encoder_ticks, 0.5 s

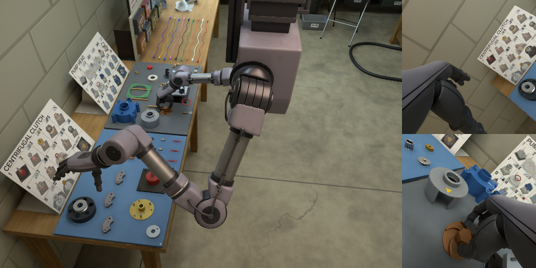R joints -2 22 83 35 -46 -20, 455 -404 27, 0 1 -100, 98 21 1, 21, tips 15 21 125, 23 72 126, 5 43 74, -11 40 66, -27 38 60. L joints 12 34 126 25 -82 1, 523 386 388, 26 20 -94, -95 24 -21, 96, tips 15 12 123, 26 -105 124, 5 -106 125, -16 -106 122, -40 -102 103. Torso joints 718. Base. Camera 83 973 1213, 9 -71 -70, -99 -13 0
2025,2302,2991,2449,1527,1815,21,15,21,125,23,72,126,5,43,74,-11,40,66,-27,38,60,2180,2437,3483,2334,1114,2063,96,15,12,123,26,-105,124,5,-106,125,-16,-106,122,-40,-102,103,718,0,0,2048

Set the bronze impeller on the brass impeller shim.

2025,2301,2991,2446,1529,1816,10,15,30,125,23,64,126,5,43,75,-11,40,66,-27,37,60,2180,2438,3483,2334,1114,2064,96,15,12,123,26,-105,124,5,-106,125,-16,-106,122,-40,-102,103,718,0,0,2048
